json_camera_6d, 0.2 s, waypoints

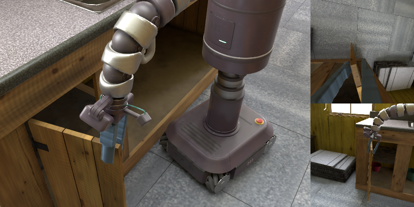R -131 149 902, -15 83 53, -35 46 -82, 37. Camera 1416, 1 -75 -66
{"arm": {"position": [-0.131, 0.149, 0.902], "rotation": [0.924, 0.312, -0.220, -0.349, 0.457, -0.818], "gripper": 0.037}}

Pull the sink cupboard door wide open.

{"arm": {"position": [-0.145, 0.165, 0.877], "rotation": [0.879, 0.381, -0.287, -0.417, 0.321, -0.851], "gripper": 0.041}}
